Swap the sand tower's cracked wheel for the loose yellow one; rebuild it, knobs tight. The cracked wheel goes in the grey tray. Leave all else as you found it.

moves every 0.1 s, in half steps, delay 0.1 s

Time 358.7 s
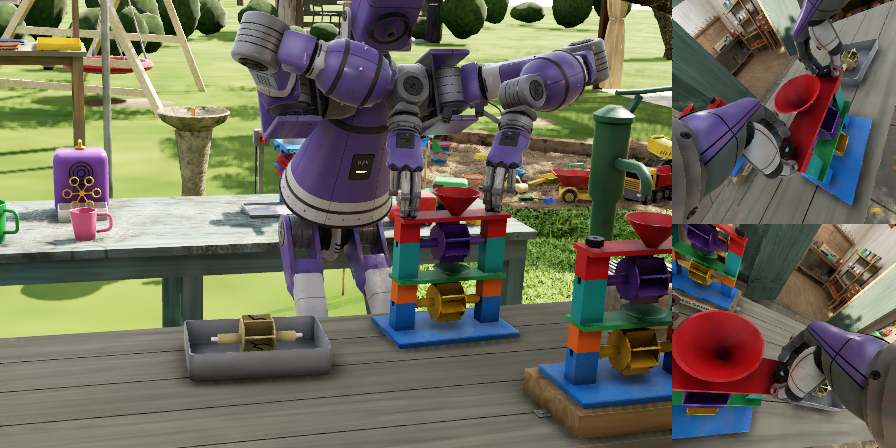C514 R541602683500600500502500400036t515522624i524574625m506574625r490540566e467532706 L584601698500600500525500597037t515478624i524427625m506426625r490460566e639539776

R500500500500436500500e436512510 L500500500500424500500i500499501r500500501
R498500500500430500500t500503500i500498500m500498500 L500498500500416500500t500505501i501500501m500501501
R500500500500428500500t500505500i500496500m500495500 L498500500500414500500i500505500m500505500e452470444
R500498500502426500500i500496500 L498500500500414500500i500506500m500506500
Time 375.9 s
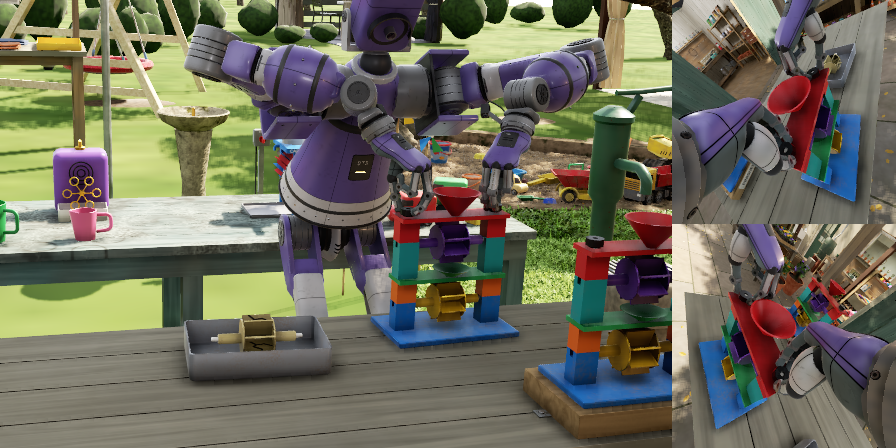C514 R541602683500600500584500445019t513529624i524562625m507564625r490541560e448537710 L583602698500600500547500588019t516472624i524438625m506437626r490460560e640541777

R500500498500538500500t506522493r500501497 Lr500499497
R500500498500530500500 Lt500485496i499508497
R500500498498522500500 Lt501483495i499509497m500510496r500499498
R500500500500516500500t508522493m499488495r500501499 Lr500499498
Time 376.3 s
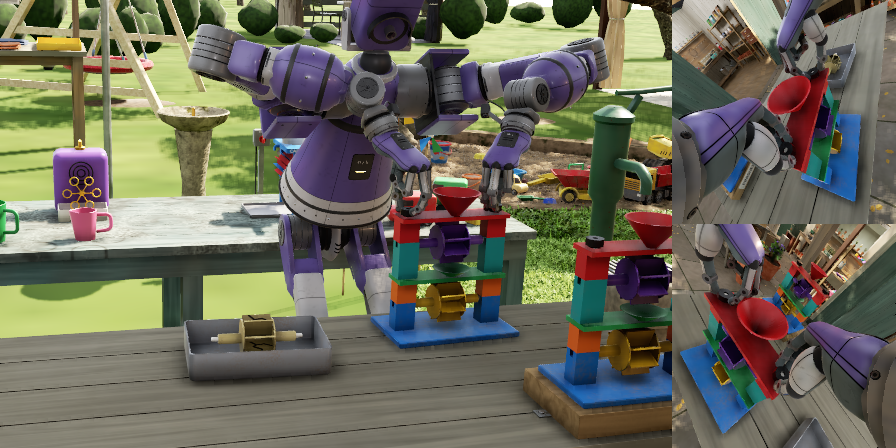C514 R541602683500600500571500429019t512529624i524562625m507564625r490542557e450537709 L583602698500600500547500588019t516471624i524438625m506437626r490459557e640541777

R498500500500514500500 Lt501481494i498510497m500511495
R498500498500514500500 L500500500502502500500t501480494r500499499
R498500498500516502500
R498500500500514502500 L500500500500500500500
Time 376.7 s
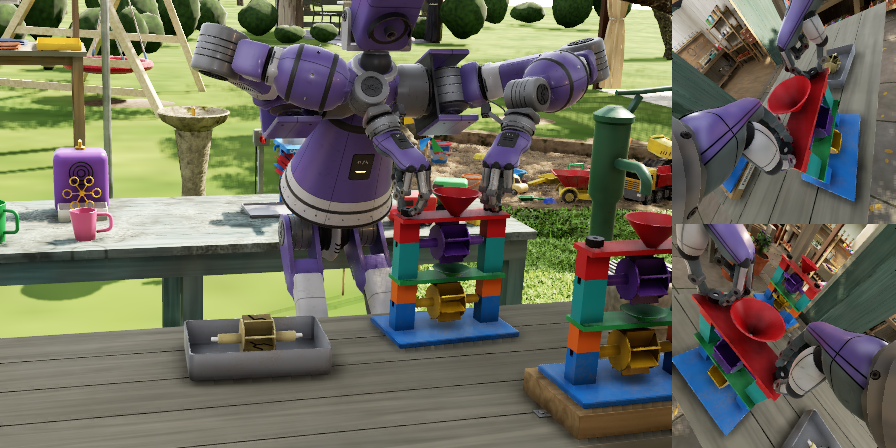C514 R541602683500600500563500423019t514529624i524561625m507564625r490543556e452537709 L583602698500600500548500588018t516471624i524438625m507437625r490458556e640541777

R498500500500514500500
R498500500500514500500
R498500500500514500500
R498500500500514500500
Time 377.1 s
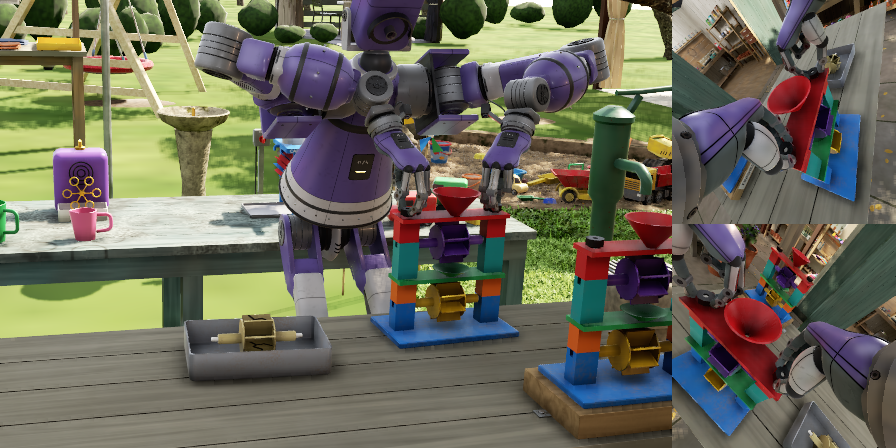C514 R541602683500600500556500417019t514529624i524561625m507564626r490543556e453536708 L583602698500600500547500588018t516471624i524438625m507437625r490457556e640541777

R498500500500514500500
R498500500500514502500t508522493m499487495e512490500
R498500500500512502500
R498500500500512500500
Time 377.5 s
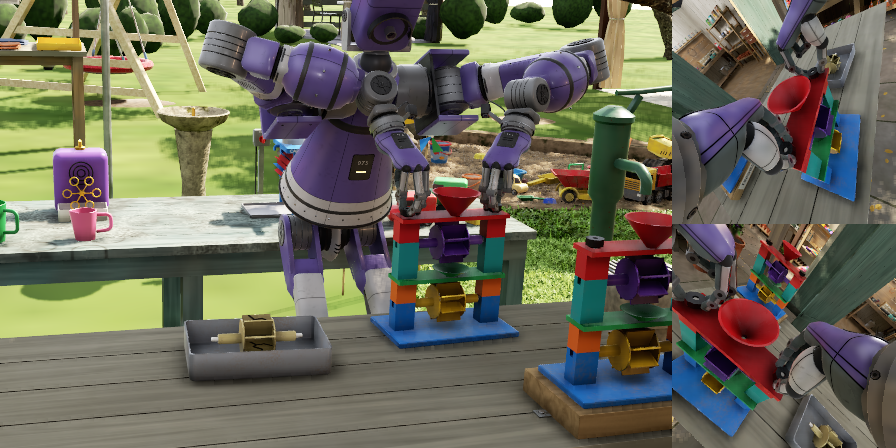C514 R541602683500600499548499412018t514529624i524561625m507564626r490543556e456535708 L583602698500600500547500588018t516471624i524438625m507437625r490457556e640541777

R498500500502512500500
R498500500502512500500
R498500500500512500500
R498500500500516500500
